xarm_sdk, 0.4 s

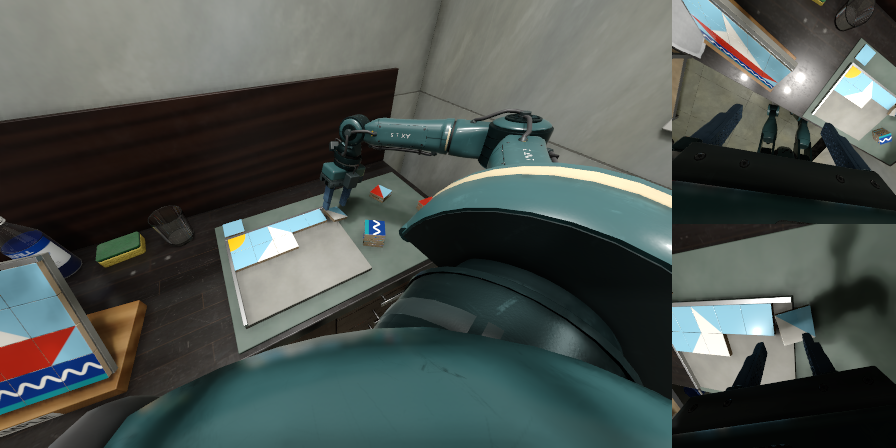R 438 -400 78, 8 24 -97, -14 -96 -25, 51. L 462 122 375, 0 0 -100, 1 -100 0, 110. Base. Head -45 46. Camera 86 -57 500, 49 -49 -72, -70 -71 0
right.set_servo_cartesian([438.2, -399.7, 77.9, -165.5, -2.6, -8.8])
right.set_gripper_position(391)
left.set_servo_cartesian([462.1, 121.7, 374.9, -179.9, 0.3, 0.4])
left.set_gripper_position(850)
base.move(0.0, 0.0, 0.0)
head.move(-44.6, 46.0)

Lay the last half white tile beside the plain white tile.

right.set_servo_cartesian([441.1, -424.5, 69.1, -161.1, -4.1, -6.5])
right.set_gripper_position(503)
left.set_servo_cartesian([462.3, 121.9, 374.8, -179.8, 0.3, 0.4])
base.move(-0.2, 0.0, 0.0)
